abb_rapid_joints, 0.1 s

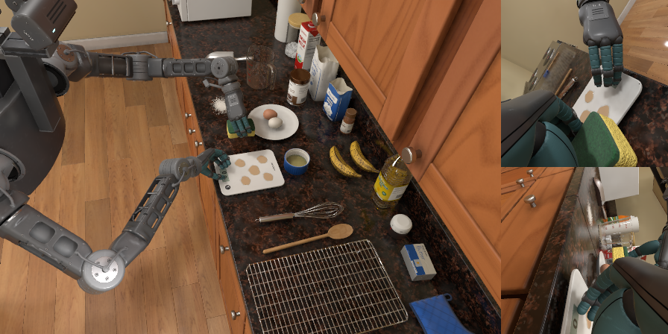R joints 55 22 -76 100 27 -41 -16, 559 103 32, 70 7 -71, 2 99 12, 29, tips 12 25 124, 21 68 125, 4 69 125, -12 70 122. L joints 41 44 -28 89 83 -73 -67, 615 260 84, 35 -2 -94, -14 99 -7, 44, tips 16 -14 125, 21 -72 126, 4 -72 125, -13 -68 122. Torso joints 446. Base. Camera 635 -779 1099, 2 65 -76, 100 4 5
T_ROB_R: MoveAbsJ [54.9,22.2,-75.9,99.8,26.6,-40.9,-15.7], vmax, fine, tool0;
T_ROB_R: g_MoveTo 29.0;
T_ROB_R: Set_thumb [12.2,24.5,124.4];
T_ROB_R: Set_index [20.5,68.0,125.1];
T_ROB_R: Set_middle [4.1,68.9,125.2];
T_ROB_R: Set_ring [-12.4,70.2,121.8];
T_ROB_L: MoveAbsJ [41.4,44.3,-28.4,89.3,82.8,-72.9,-67.4], vmax, fine, tool0;
T_ROB_L: g_MoveTo 43.6;
T_ROB_L: Set_thumb [16.0,-13.6,124.6];
T_ROB_L: Set_index [20.8,-72.2,125.7];
T_ROB_L: Set_middle [3.7,-72.2,125.4];
T_ROB_L: Set_ring [-13.1,-68.4,122.3];
Set_torso [446.5];
Set_base [0.0,0.0,0.0];

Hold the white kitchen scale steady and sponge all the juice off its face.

T_ROB_R: MoveAbsJ [54.7,22.1,-76.2,99.1,26.9,-40.6,-15.9], vmax, fine, tool0;
T_ROB_R: g_MoveTo 30.0;
T_ROB_R: Set_thumb [19.2,24.5,124.4];
T_ROB_R: Set_index [21.5,71.0,126.1];
T_ROB_R: Set_middle [4.1,68.4,124.5];
T_ROB_R: Set_ring [-12.5,70.5,121.8];
T_ROB_L: MoveAbsJ [44.1,39.3,-32.5,87.3,76.9,-69.3,-62.1], vmax, fine, tool0;
T_ROB_L: g_MoveTo 30.2;
T_ROB_L: Set_thumb [15.0,-19.0,124.7];
T_ROB_L: Set_index [20.8,-70.2,125.6];
T_ROB_L: Set_middle [3.6,-69.4,124.5];
T_ROB_L: Set_ring [-12.9,-66.0,121.8];
Set_base [0.1,0.0,0.0];
